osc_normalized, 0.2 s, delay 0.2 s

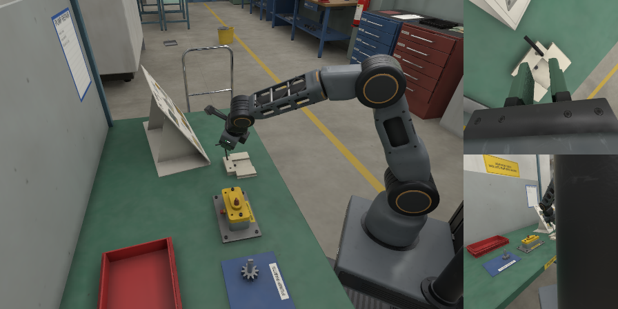R 600 -2 113, 40 -33 -85, 0 -93 36, 24. Base. Camera 241 696 633, 36 -72 -59, -90 -44 -1

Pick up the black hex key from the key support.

[0.049, -0.015, -0.004, 0.012, 0.342, 0.452, 0.49, 0.000, 0.000, 0.000]
